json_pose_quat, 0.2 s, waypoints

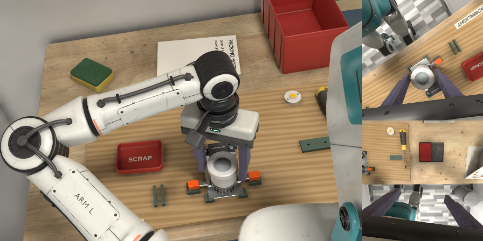R 326 -180 263, 0 0 -100, 0 -100 0, 128. L 343 193 73, 0 0 -100, 28 96 0, 72. Camera -187 160 871, 63 12 -77, 5 -99 -11
{"right": {"position": [0.326, -0.180, 0.263], "rotation": [0.001, -1.000, 0.000, 0.000], "gripper": 0.128}, "left": {"position": [0.343, 0.193, 0.073], "rotation": [0.002, -0.143, -0.990, -0.001], "gripper": 0.072}}

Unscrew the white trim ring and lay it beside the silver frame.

{"right": {"rotation": [0.001, -1.000, 0.001, 0.000]}, "left": {"rotation": [0.002, -0.362, -0.932, -0.001]}}
